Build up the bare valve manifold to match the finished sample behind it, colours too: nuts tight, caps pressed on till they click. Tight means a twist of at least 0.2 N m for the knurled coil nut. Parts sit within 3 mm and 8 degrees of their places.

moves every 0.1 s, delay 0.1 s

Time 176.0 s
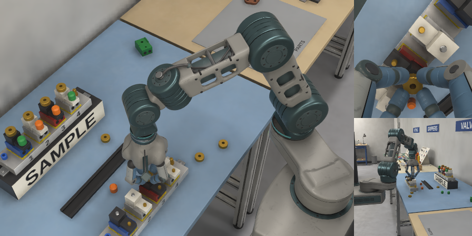C550 R483764420500600500432500573021t500480656i520500656m500520657r480500656e547673440

R500498500500561500500
R500498500500561500500
R500498500500560501500t500506498i492500496m500490495r510500496e502502501
R500498500500560501500t500502500i497500499m500497499r503500499
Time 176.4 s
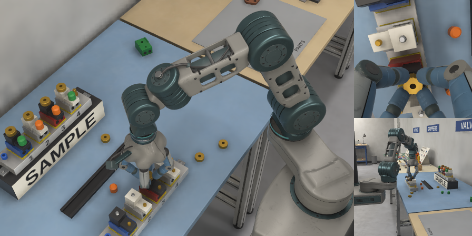C550 R483764420500600500515500599021t500480656i520500656m500520657r480500656e547672440

R500498500500552500500t500499500i501500500m500501500r499500500
R500498500500511500500t500497500i503500500m500503500r497500500
R500497500500466500500t500495499i505500499m500505499r495500499
R501498500500444500500t500493500i507500500m500507500r493500500
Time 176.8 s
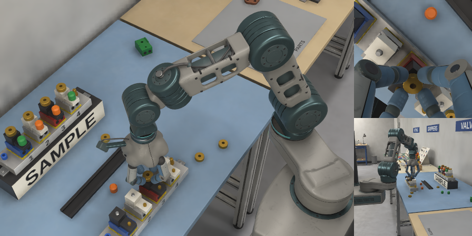C550 R483763420500600500552500585026t500478657i522500656m500523657r477500657e548672440

R500500500500440500500t500494500i506500501
R500501500500439500500t500496501
R500500500500439500500i503500501
R500500500500440500500
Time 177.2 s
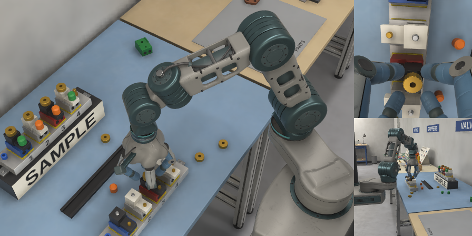C550 R483763420500600500466500594039t500471657i528500657m500529657r471500657e548672440

R500500500500440500500
R501500500500439500500
R501500500501439500500e501504500
R500500500501440500500
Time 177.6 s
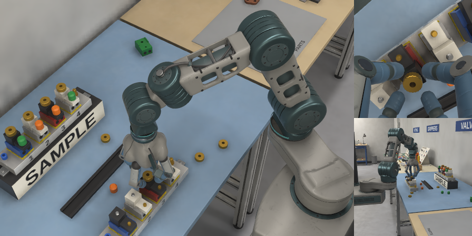C550 R483763420500600500405500532040t500470657i529500657m500529657r470500657e548672440

R500500500500440500500
R500500500500440500500
R500500500500440500500
R500500500500440500500
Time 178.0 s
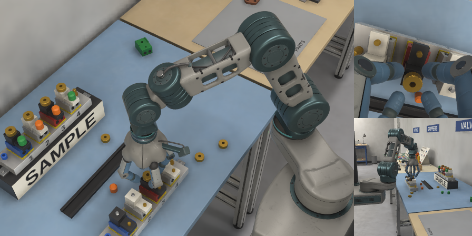C550 R483763420500600500416500446040t500470657i529500657m500529657r470500657e548673440

R500500500500440500500
R500500500501440500500
R500500500501440500500
R500500500500440500500
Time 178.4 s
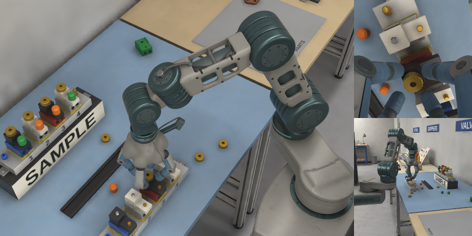C550 R483763420500600500489500401040t500470657i529500657m500529657r470500657e548673440

R500500500500439500500e501504501
R501499500500439500500
R501499500500440500500t500506500i495500500m500495500r505500500
R499500500500440500500t500512500i488500500m500488500r511500500
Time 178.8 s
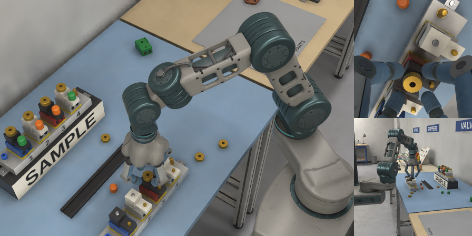C550 R483763420500600500571500430040t500471658i529500657m500529657r471500657e548673441

R499500500500444500500t500512500r511500500
R500500500500465500500t500506500i495500500m500495500r507500500
R501500500500487501500t500500499i500500499m500501500r502500500
Rt500505497i494500497m500493497r505500497
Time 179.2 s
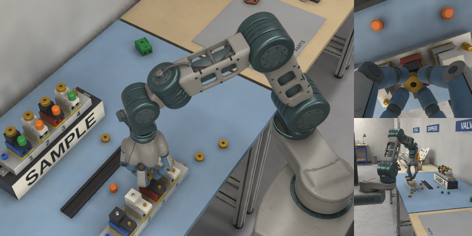C550 R483763420500600500599500487023t500480659i521500658m500522658r479500658e547673440

Rt500509496i487500494m500487494r511500495
Ri488500495r510500495
hold
R500501500500514500500t500509496i488500495m500487494r511500495
R500502500500537500500t500510495i486500494m500485493r513500494
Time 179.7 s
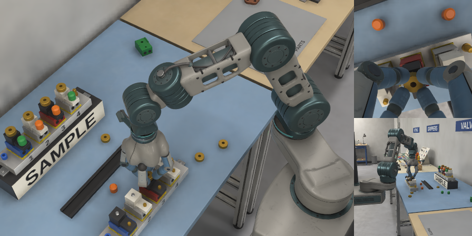C550 R483763420500600500599500488020t500481658i520500657m500520657r480500657e548673440

R500502500500554500500t500511495i485500493m500484492r514500493
R500502500500560499500
R500502500500561499500
R500502500500561500500t500510495e499503500
